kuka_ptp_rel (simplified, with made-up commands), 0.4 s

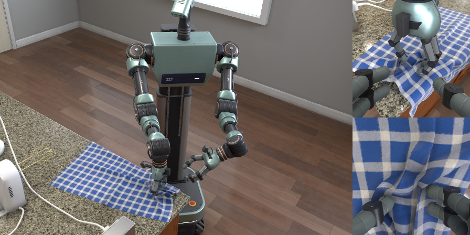R joints 52 -5 53 -2 -106 -149, 652 -190 933, -2 1 -100, -88 47 3, 37, tips 0 -29 145, 12 25 146, -12 26 146. L joints 51 -11 50 51 -88 14, 654 -72 1024, 2 -86 -50, -100 -2 0, 50, tips 0 34 145, 12 -33 147, -12 -33 147. Torso joints 739. Camera 1742 -362 2061, -81 17 -56, 17 98 6

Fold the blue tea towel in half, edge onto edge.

R: PTP_REL {A1 2.37, A2 0.77, A3 -4.33, A4 0.40, A5 2.15, A6 1.42}
R: GRIP(36.4)
L: GRIP(49.9)
